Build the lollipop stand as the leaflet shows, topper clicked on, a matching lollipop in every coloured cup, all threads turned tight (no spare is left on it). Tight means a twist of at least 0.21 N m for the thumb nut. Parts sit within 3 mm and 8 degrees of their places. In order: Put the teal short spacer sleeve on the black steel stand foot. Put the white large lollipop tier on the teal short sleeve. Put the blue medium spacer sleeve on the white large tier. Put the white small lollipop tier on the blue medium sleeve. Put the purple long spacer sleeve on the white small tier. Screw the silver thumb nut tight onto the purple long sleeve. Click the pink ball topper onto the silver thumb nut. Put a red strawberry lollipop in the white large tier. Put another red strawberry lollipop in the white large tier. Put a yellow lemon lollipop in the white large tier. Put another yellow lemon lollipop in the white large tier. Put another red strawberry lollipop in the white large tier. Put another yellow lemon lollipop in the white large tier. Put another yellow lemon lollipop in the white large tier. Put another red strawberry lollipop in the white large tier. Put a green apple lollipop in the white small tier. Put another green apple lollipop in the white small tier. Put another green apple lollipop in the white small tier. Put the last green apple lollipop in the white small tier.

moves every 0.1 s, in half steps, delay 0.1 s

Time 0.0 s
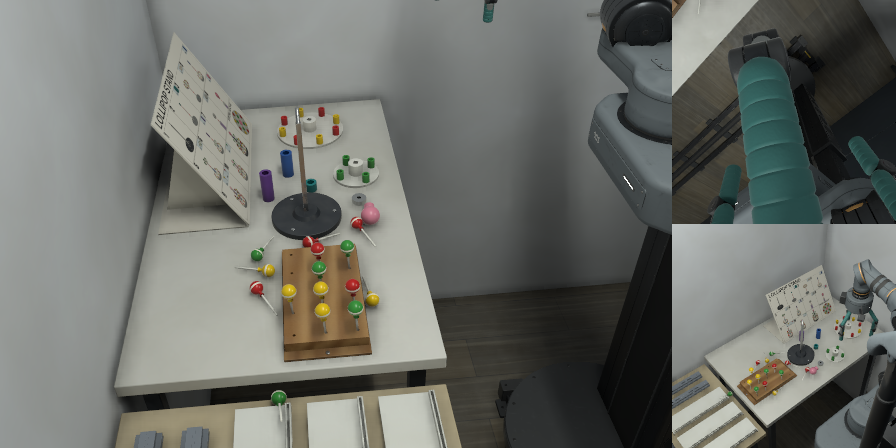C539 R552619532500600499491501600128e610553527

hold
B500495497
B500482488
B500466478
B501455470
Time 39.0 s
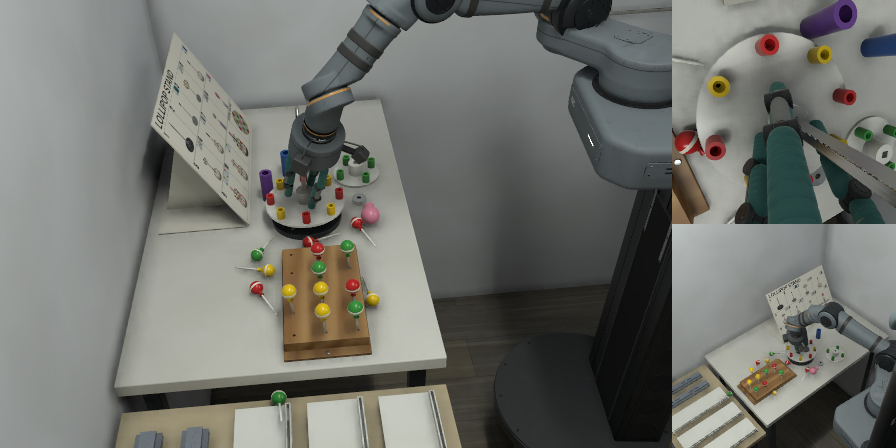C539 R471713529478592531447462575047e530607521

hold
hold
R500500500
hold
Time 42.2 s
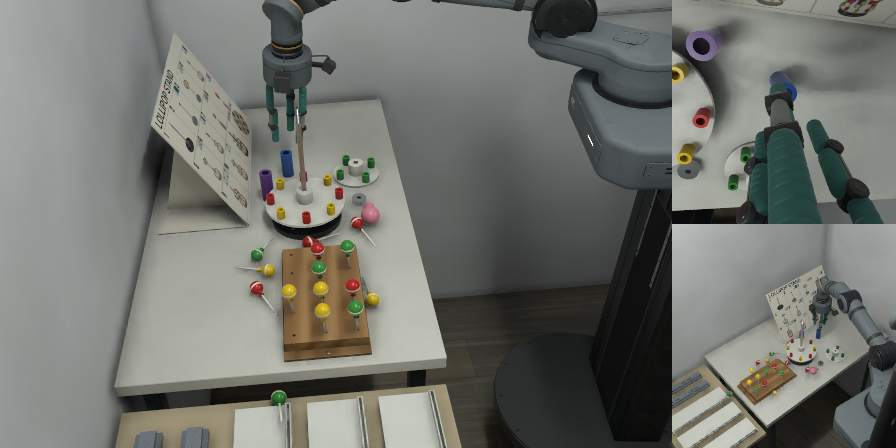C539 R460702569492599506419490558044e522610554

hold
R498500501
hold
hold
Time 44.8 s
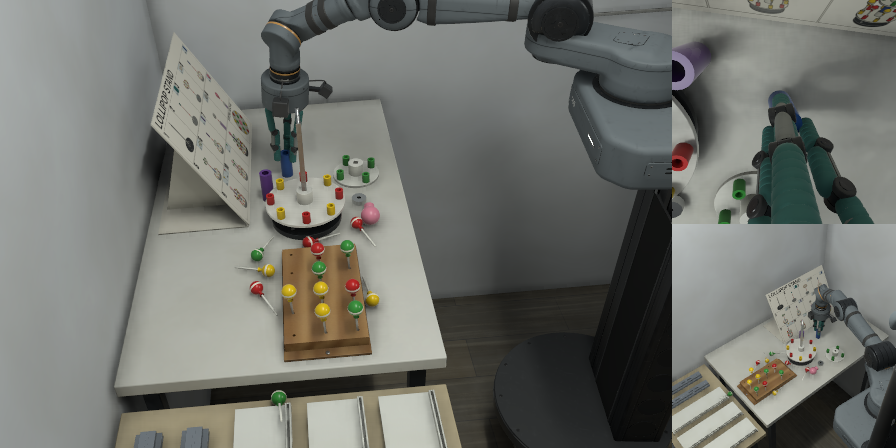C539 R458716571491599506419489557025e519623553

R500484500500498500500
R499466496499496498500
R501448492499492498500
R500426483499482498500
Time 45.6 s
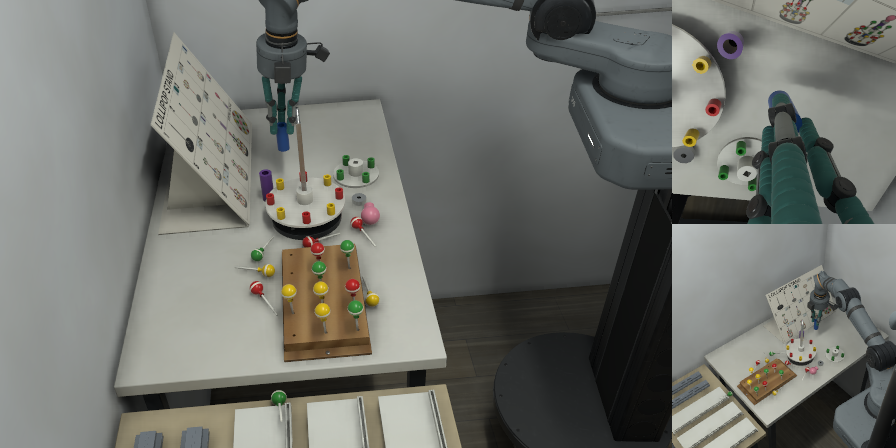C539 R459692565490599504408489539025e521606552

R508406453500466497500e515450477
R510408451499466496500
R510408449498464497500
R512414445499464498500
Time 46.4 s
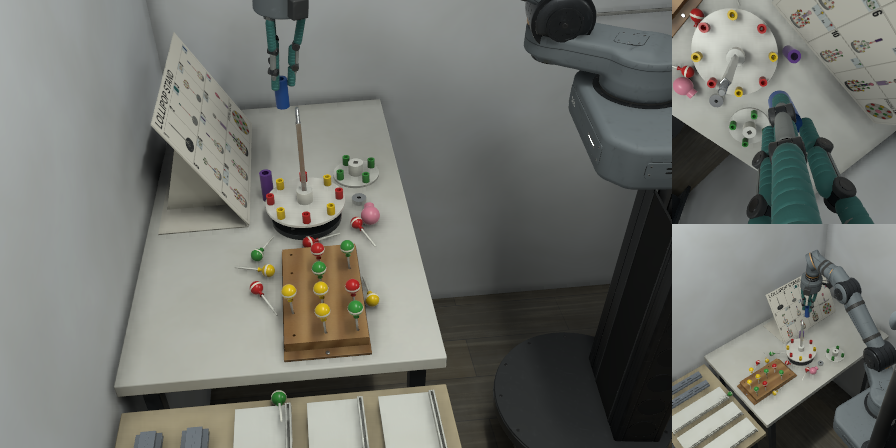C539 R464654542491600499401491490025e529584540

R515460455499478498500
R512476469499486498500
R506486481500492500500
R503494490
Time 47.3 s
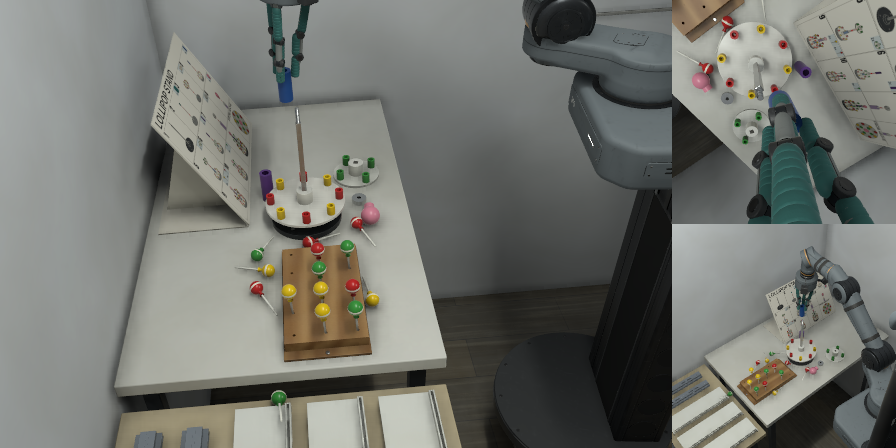C539 R467646533491600498404491475025e532578535

R523502488
R523504488
R514508492
R504510495
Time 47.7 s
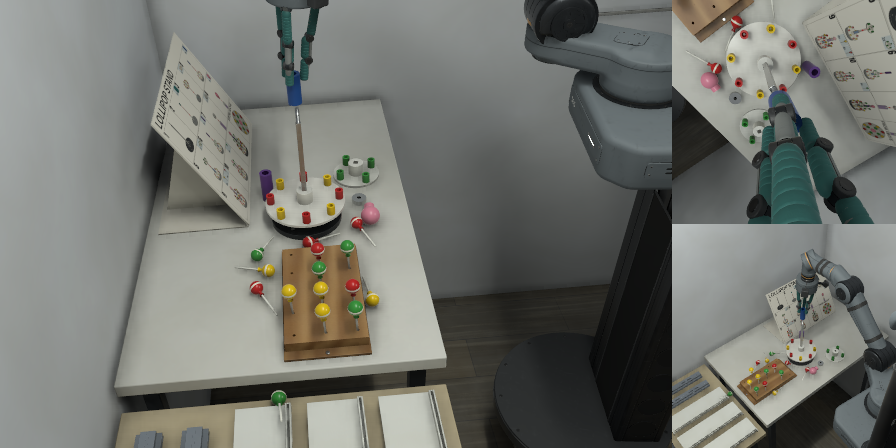C539 R471647530491600497404491475025e536575535

R497514500
R498514501
R501516502
R502516499
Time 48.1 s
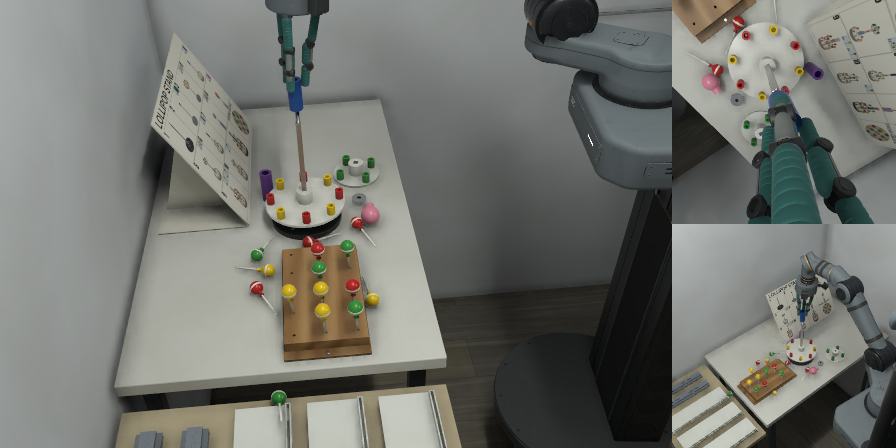C539 R471650530492600497403491475025e536576535

R502510499
hold
R500500500
hold
R500502500
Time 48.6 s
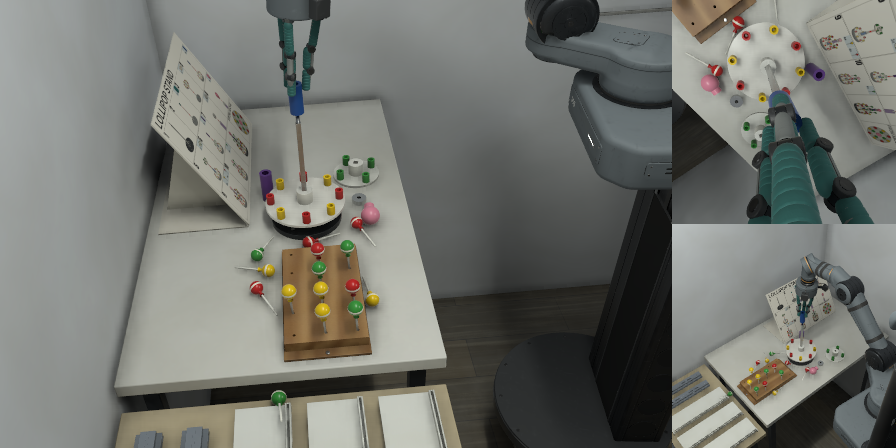C539 R471652530492600497404491475025e536576535

R500516500
R500538500
R498568501e494524509
R498590501e491534511
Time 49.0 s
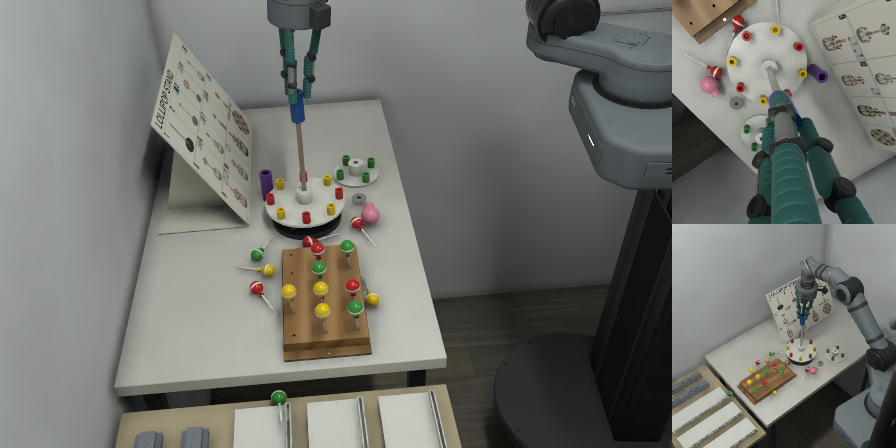C539 R471658530492600498403491475025e536577535

R500602500500498500500
R500604500
R500604500
R500600497
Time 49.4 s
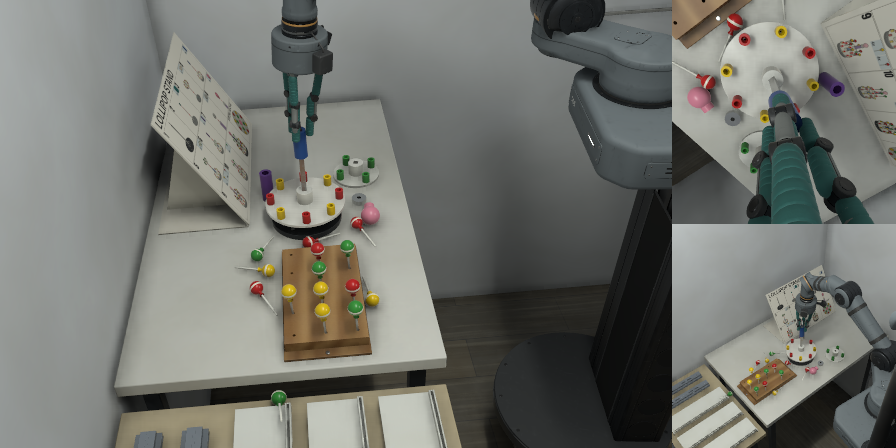C539 R471680530492600497404492475025e533585537

R500586500
R500568500
R500542500
R500520500
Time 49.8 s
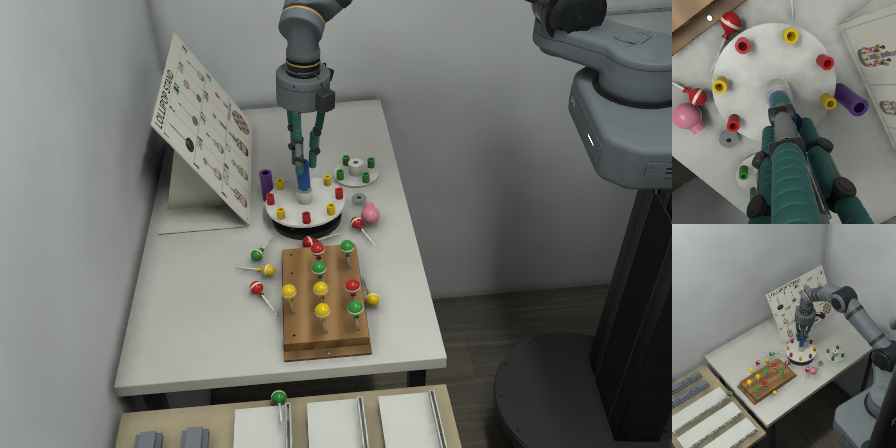C539 R471697530492600498404492475025e528595537

R500506500
hold
hold
R500502500500500500515
R500500500
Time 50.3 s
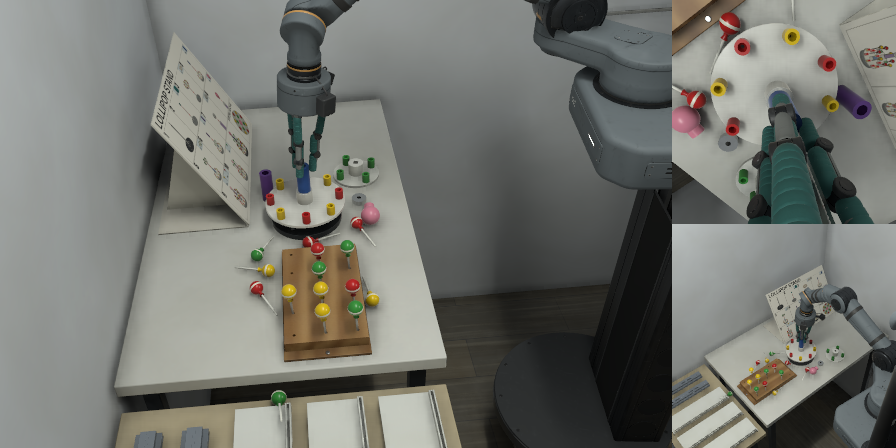C539 R471698530492600497404491475025e528595537

hold
hold
hold
hold
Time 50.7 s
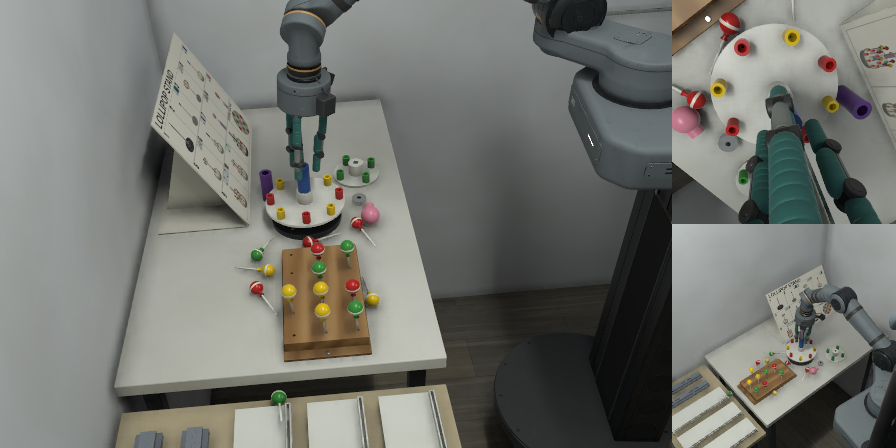C539 R471698530492600497404491475040e529595537

hold
hold
R500490500
R503480500
R512474504
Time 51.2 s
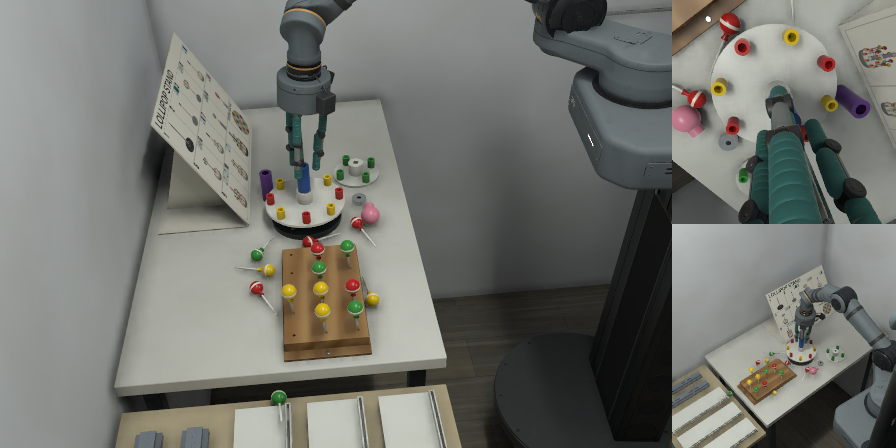C539 R471696530491600497404491475040e529594537

R526474509500498497503
R547488521501494494500
R564510535500490490500
R569526549502488489500
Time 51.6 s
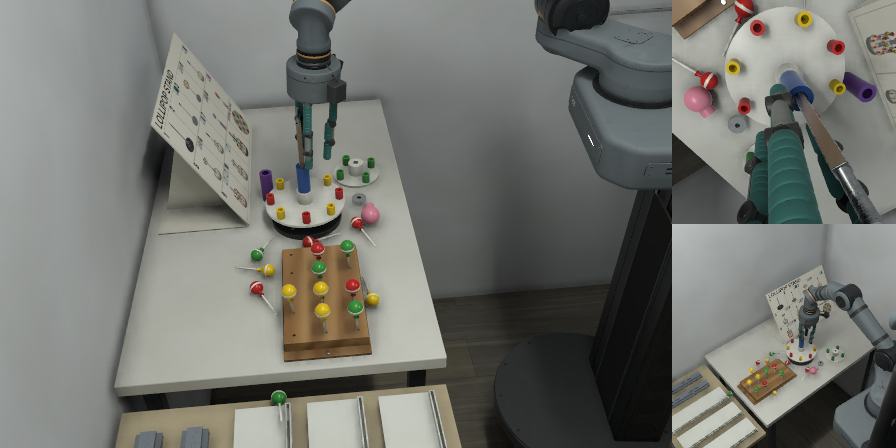C539 R479693533494600498404494472043e533589539

R563532561501486487500
R552536573501486487500
R542538583501488487500e500530552
R528536588502488489500
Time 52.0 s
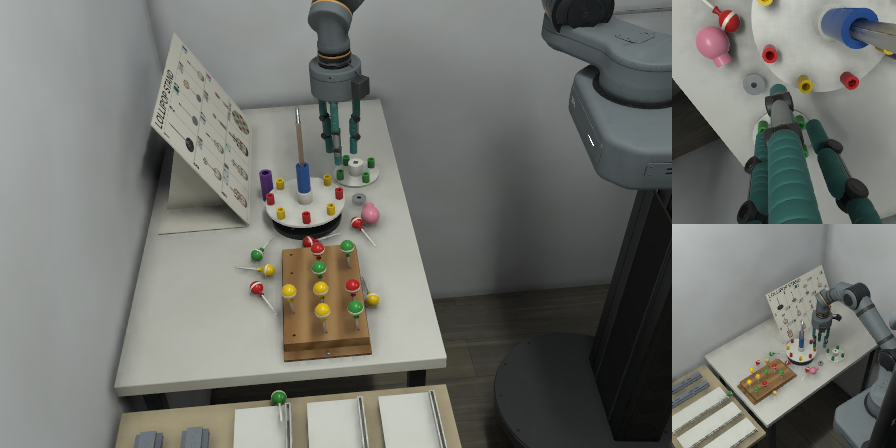C539 R491700547503600498407502462043e536589547

R521534588500490490500
R513530574500492493500
R509524557501494494500
R506516540
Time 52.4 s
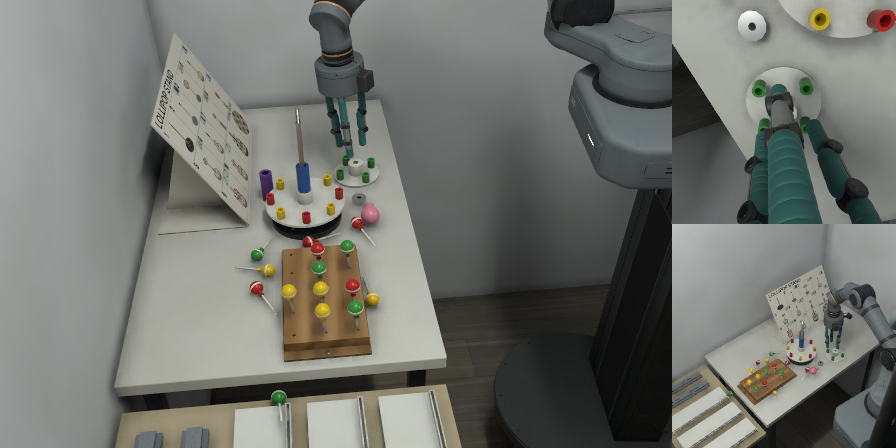C539 R495707566510600498411508455043e534598559

R503508525502498499500
R501504512
hold
hold
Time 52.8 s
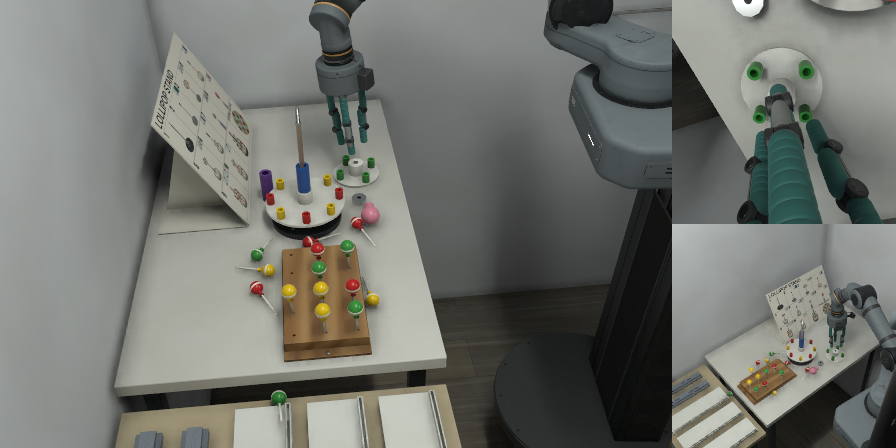C539 R496708569510599499411509455043e534599561

hold
R500508500
R502520499
R503536498
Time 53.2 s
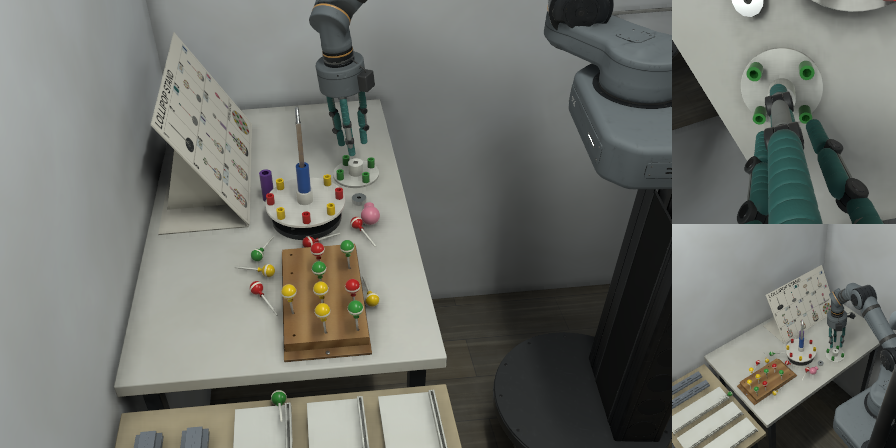C539 R496710569510599499411509455043e534599561

R503546498
R504548499
R504540499
R502528499500500500500
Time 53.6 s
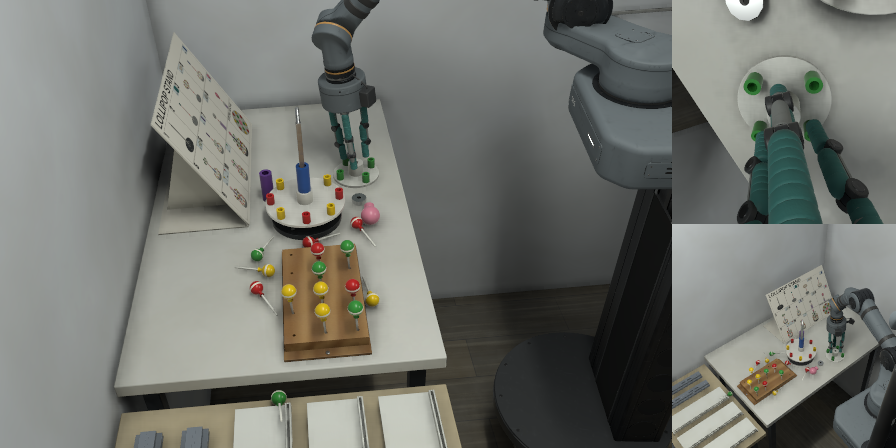C539 R497719569511599499411509455043e532605561

R500514500
R500506500
hold
hold
R500500500500500500481
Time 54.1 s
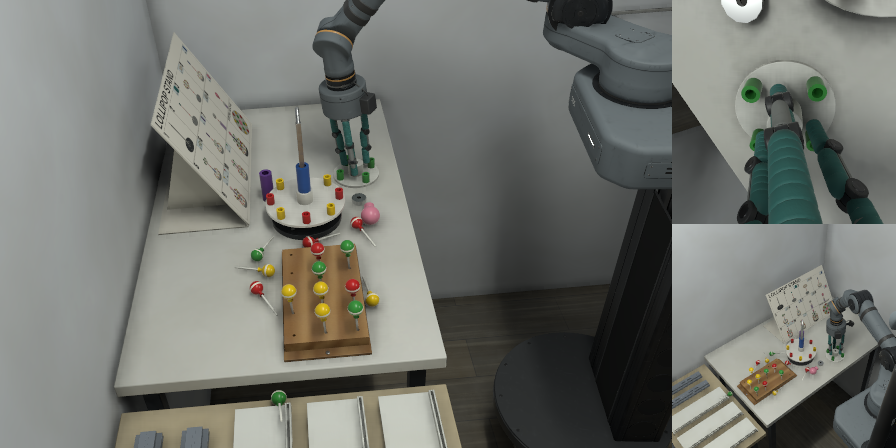C539 R497722569511599499411509455043e531608561

hold
hold
hold
hold
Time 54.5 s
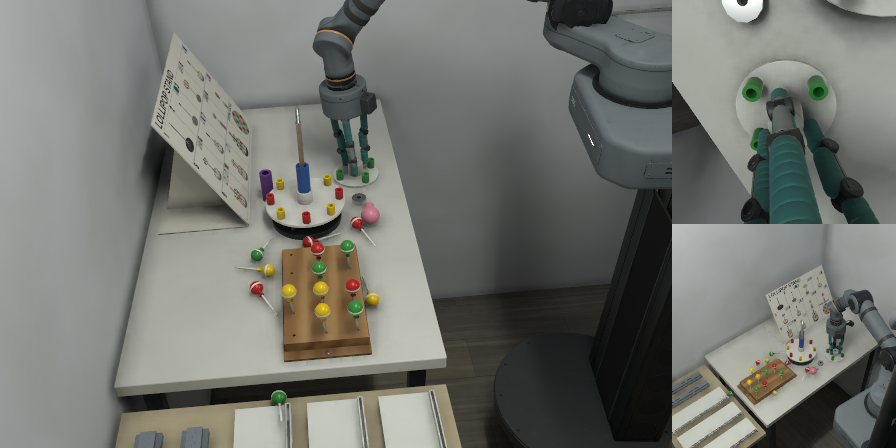C539 R497722569511599499411509455035e531608561

hold
hold
hold
R500494500
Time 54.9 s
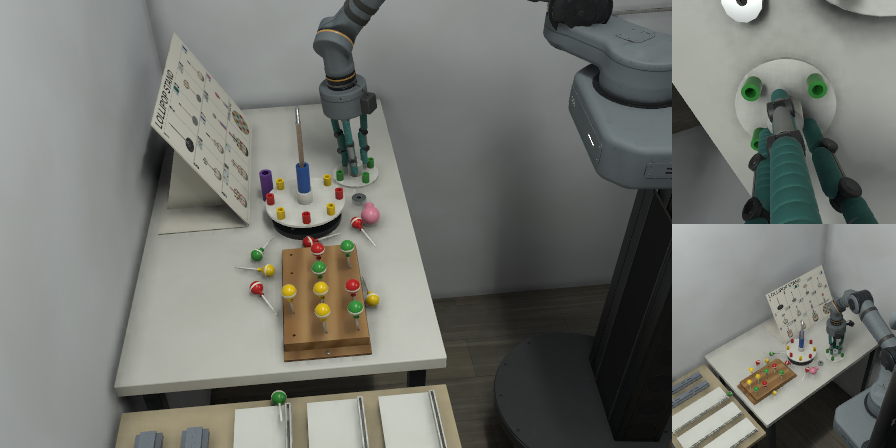C539 R497722569511599499411509455033e531608561

R500486500500502500500
R497472500500506500500
R496460498500512500500
R491448494501522502500
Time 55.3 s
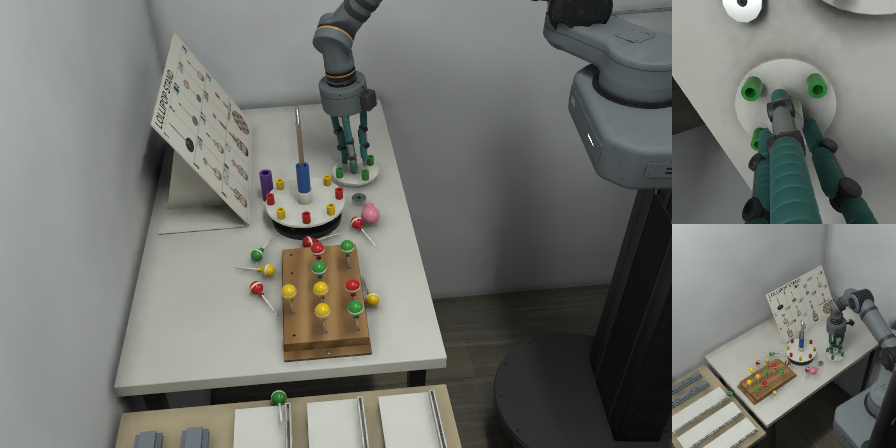C539 R497719569510599499410509457033e532605561

R489444491501530502500
R485440489500536500500
R481438487500538500500
R480438485501538502500
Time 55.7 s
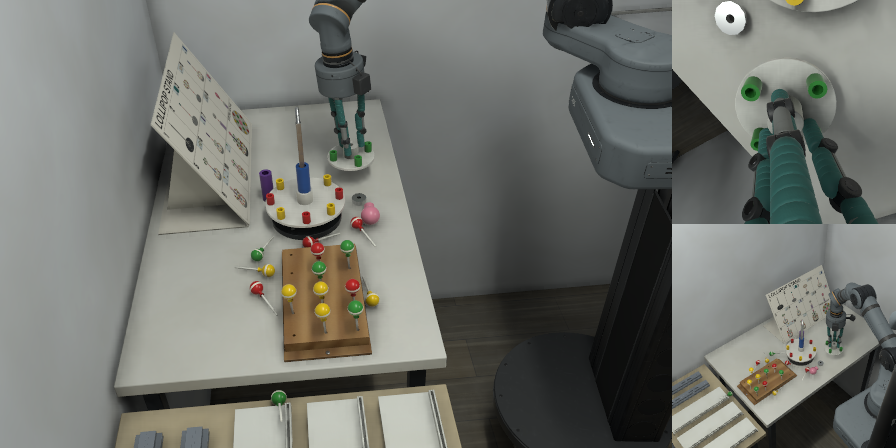C539 R494707567509600498403508476033e534598560

R478436483501538502500
R478432483500538500500e510476490
R477432485498538501500
R477432482498536501500
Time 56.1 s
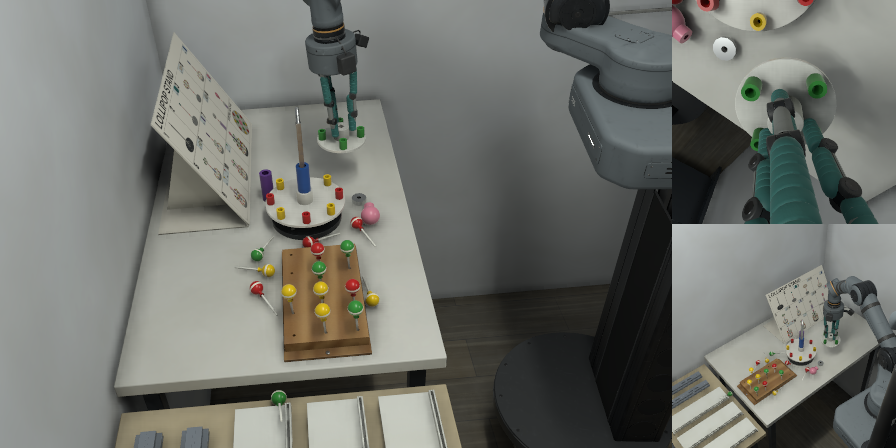C539 R490693563507600496400507505033e535591558

R476432480500536500500
R476430480500538500500
R474432481500538500500
R474430481497538500500
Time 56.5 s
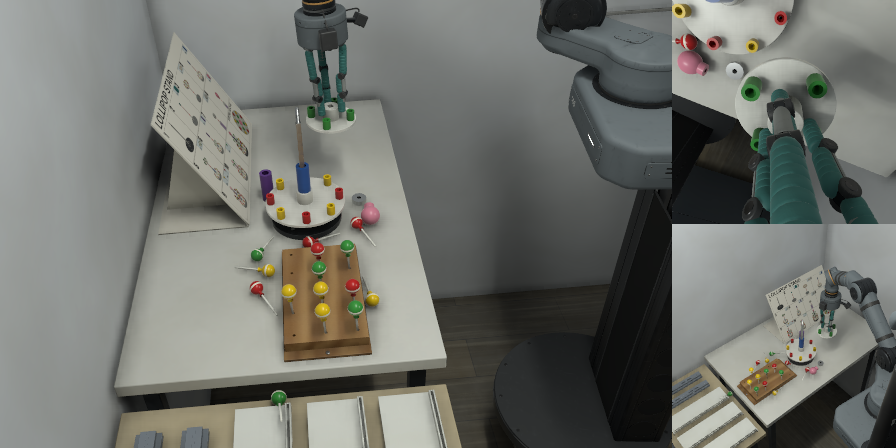C539 R485678559505600494405507532033e536585555

R473430480497538500500
R474432481500536500500
R474436481500534500500
R478444483499530498500
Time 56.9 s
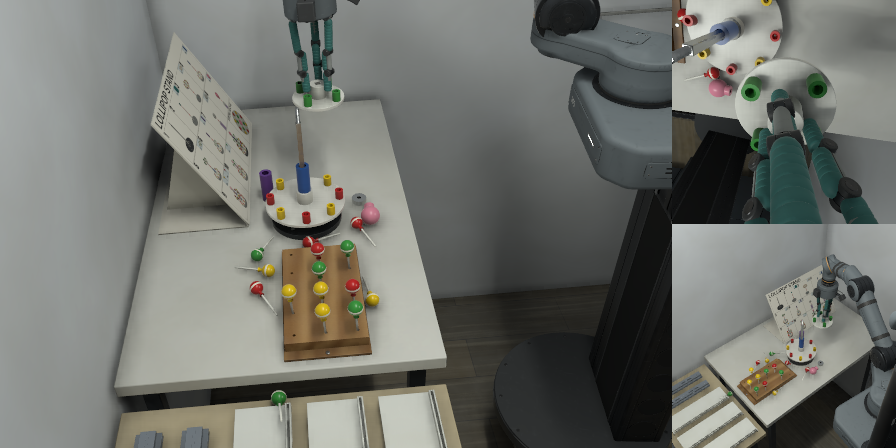C539 R479663555503600491418507557033e535582552

R481456487499524498500
R487472492500516500500
R494484495500508500500
R498492497500504500500
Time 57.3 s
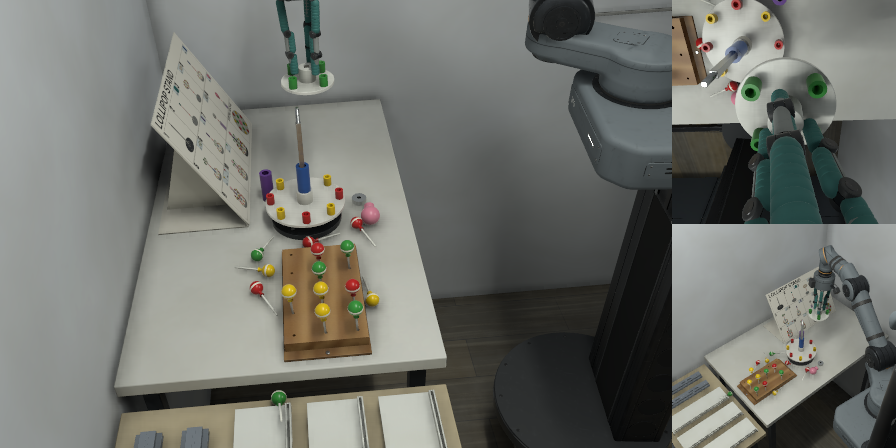C539 R475653552502600490430508571033e532583549

hold
R498500501
hold
hold
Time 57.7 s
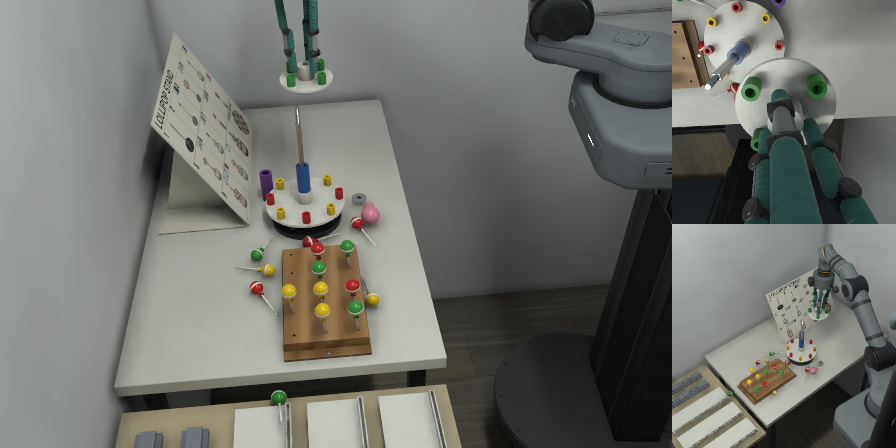C539 R475652552502600490431508572033e531583548

R498500487
R495500472
R490500448
R487502430
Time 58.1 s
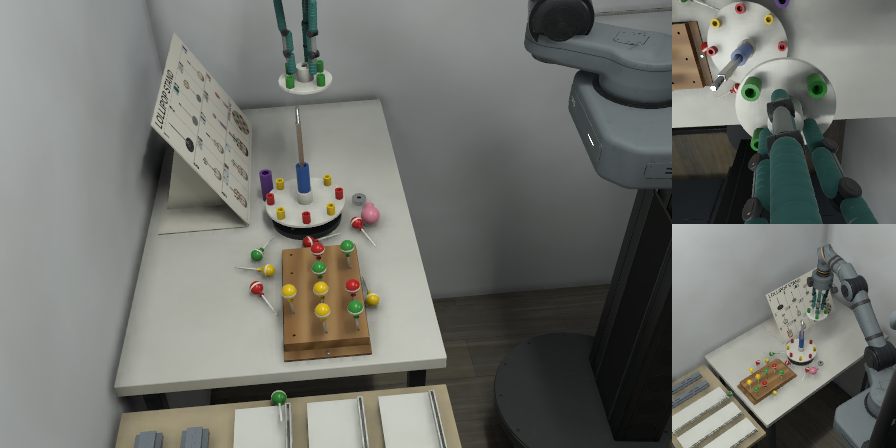C539 R474652549502599490431508572033e531583547

R485502424502500499500
R486502429
R490502448
R494502470
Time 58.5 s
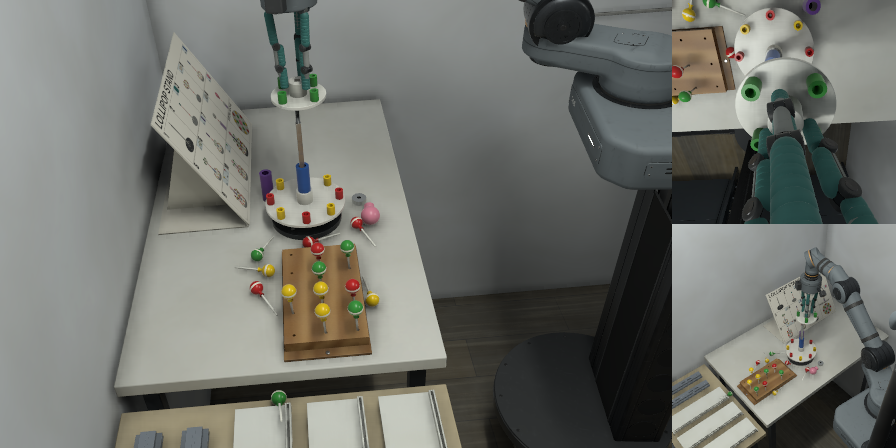C539 R471653534502600491431508572033e528583538

R497504490
R499508496
R500512500
R500512500
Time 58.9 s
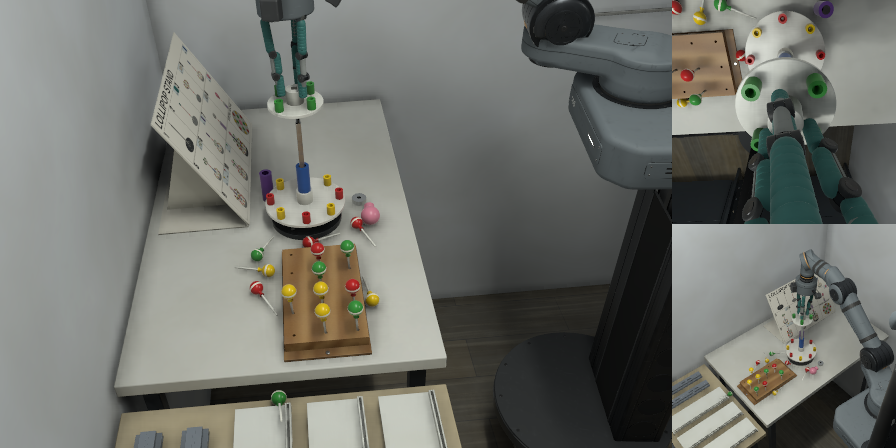C539 R471654530502600491431508572033e528583535

R500514500e497510507
R500516500
R501510502
R500504500
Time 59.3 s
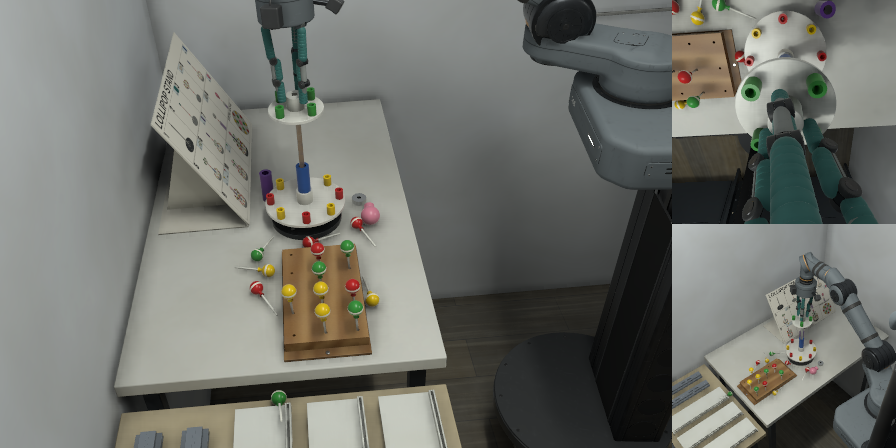C539 R471657530503600491431508572033e528585536

hold
hold
R500510500
R500520500
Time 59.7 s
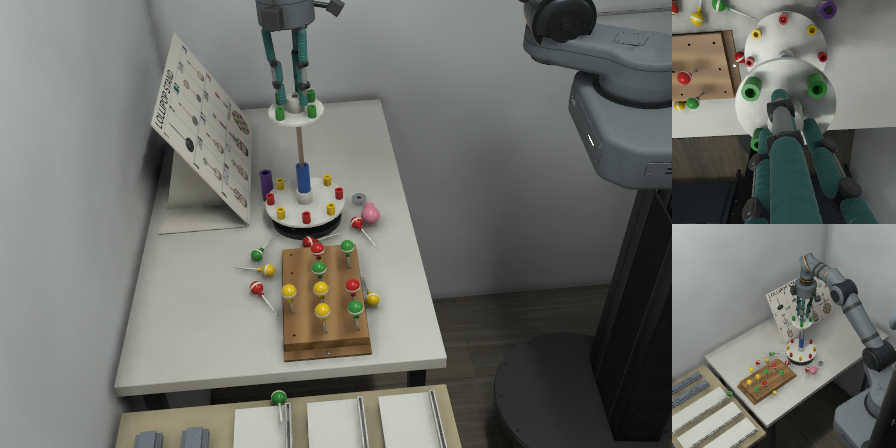C539 R471658530502600491431508572033e528585536

R500530500
R500532500
R501526502
R500516500
